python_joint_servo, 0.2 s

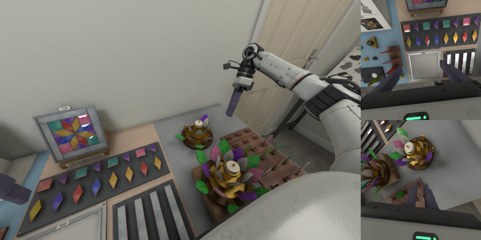R joints 79 64 -64 65 -81 112 -42, 451 -453 123, -18 32 -93, 69 -63 -35, 20. L joints 120 64 -93 121 -66 103 -121, 350 270 219, 0 0 -100, 0 -100 0, 128. Torso joints 310. Base. Camera 145 -37 479, 67 -33 -66, -44 -90 0
right.servo_j([1.375, 1.109, -1.119, 1.130, -1.421, 1.954, -0.725])
right.gripper.move(0.020)
left.servo_j([2.086, 1.111, -1.626, 2.104, -1.160, 1.799, -2.106])
left.gripper.move(0.128)
torso.move(0.310)
base.move(0.000, 0.000, 0.000)

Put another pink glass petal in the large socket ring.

right.servo_j([1.346, 1.278, -1.117, 1.368, -1.463, 1.950, -0.899])
left.servo_j([2.086, 1.111, -1.626, 2.105, -1.161, 1.799, -2.105])
